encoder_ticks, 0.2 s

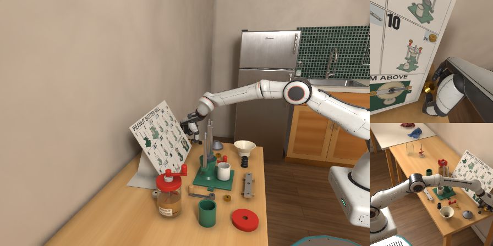R joints 14 58 51 -32 44 22, 882 -232 11, -1 0 -100, 82 -57 0, 27, tips 23 33 155, 23 100 157, 9 62 105, -14 57 94, -30 55 84. Torso joints 424. Base. Camera 545 945 568, 28 -90 -34, -96 -29 -1
2206,2705,2630,1683,2550,2295,27,23,33,155,23,100,157,9,62,105,-14,57,94,-30,55,84,424,0,0,2048

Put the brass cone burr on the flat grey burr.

2206,2708,2635,1681,2540,2305,27,23,33,154,23,99,156,9,62,105,-14,57,93,-30,56,84,424,0,0,2048
